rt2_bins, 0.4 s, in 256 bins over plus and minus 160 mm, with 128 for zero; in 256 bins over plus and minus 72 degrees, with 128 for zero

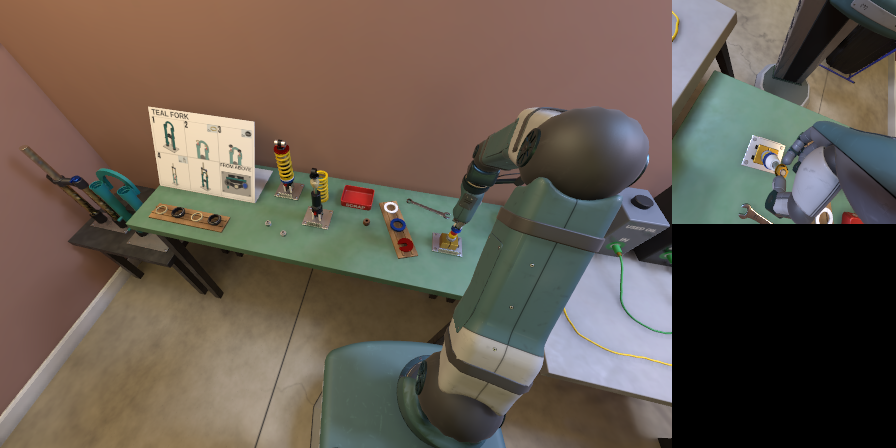R 540 -188 171, 50 -34 -79, -65 45 -61, 10, tips 17 29 107, 18 65 108, 6 44 74. Base. Camera 14 176 798, 60 3 -80, 4 -100 0

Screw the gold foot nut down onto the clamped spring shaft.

0 128 128 128 128 128 130 239 128 131 128 128 125 128 128 128 128 128 128 128
